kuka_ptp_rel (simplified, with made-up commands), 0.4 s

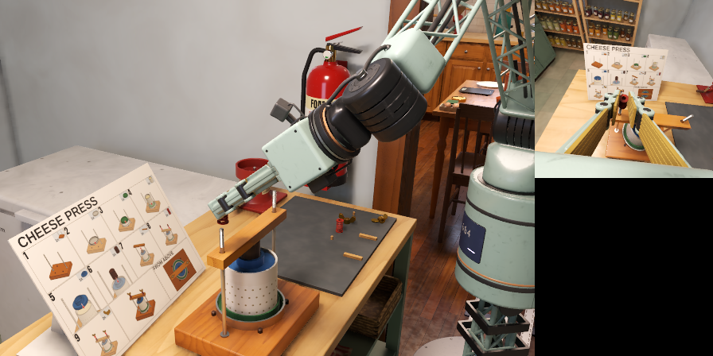R joints -43 43 80 -58 65 -68, 884 452 1199, 60 -48 -63, -62 -78 0, 18. Torso joints 155. Base. Camera 938 1283 1582, -14 -92 -38, -99 15 1

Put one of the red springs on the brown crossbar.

PTP_REL {A1 0.06, A2 0.31, A3 -0.50, A4 0.05, A5 0.05, A6 -0.20}
GRIP(0.2)
